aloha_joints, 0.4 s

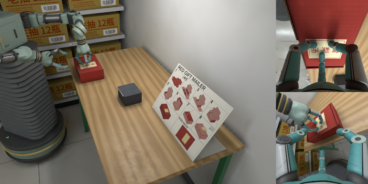R joints 98 42 -108 122 -140 26 30, 511 -1 166, 41 77 -49, -4 -52 -85, 88, tips 0 -52 147, 45 26 147, -45 26 147. L joints 94 28 -93 84 -124 108 96, 570 156 91, 3 3 -100, 27 96 3, 34, tips 0 28 145, 21 -12 144, -20 -12 144. Torso joints 310. Base. Camera 1417 -1010 828, -29 76 -58, 93 36 0
[1.632, 0.487, -1.628, 1.458, -2.159, 1.884, 1.667, 0.24, 0.000, 0.028, 0.145, 0.021, -0.012, 0.144, -0.020, -0.012, 0.144, 1.718, 0.739, -1.878, 2.131, -2.452, 0.454, 0.525, 0.62, 0.000, -0.052, 0.147, 0.045, 0.026, 0.147, -0.045, 0.026, 0.147, 0.310, 0.000, 0.000, 0.000]

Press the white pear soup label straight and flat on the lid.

[1.653, 0.497, -1.623, 1.473, -2.141, 1.903, 1.659, 0.38, 0.000, 0.037, 0.148, 0.033, -0.019, 0.147, -0.033, -0.019, 0.147, 1.718, 0.739, -1.878, 2.132, -2.452, 0.456, 0.526, 0.62, 0.000, -0.053, 0.147, 0.045, 0.026, 0.147, -0.045, 0.026, 0.147, 0.310, 0.000, 0.000, 0.000]
